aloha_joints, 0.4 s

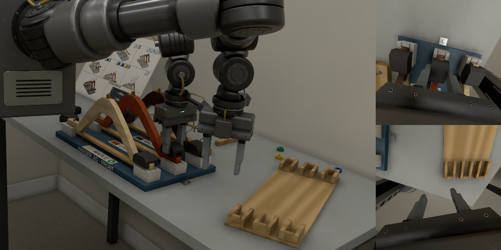R joints 120 54 -126 130 -70 6 -66, 400 -360 963, 0 0 -100, 74 -67 0, 58. L joints 104 -16 -115 92 -61 12 -57, 421 -85 901, 0 0 -100, -97 -25 0, 37. Torso joints 733. Base. Camera -139 -1176 1359, 46 84 -30, 89 -45 9
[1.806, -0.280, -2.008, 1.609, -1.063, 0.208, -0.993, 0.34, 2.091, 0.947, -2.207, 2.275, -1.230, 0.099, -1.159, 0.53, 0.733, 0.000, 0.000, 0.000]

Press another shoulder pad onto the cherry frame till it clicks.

[1.813, -0.277, -2.001, 1.622, -1.067, 0.204, -0.982, 0.01, 2.093, 0.948, -2.206, 2.277, -1.231, 0.100, -1.158, 0.53, 0.733, 0.000, 0.000, 0.000]
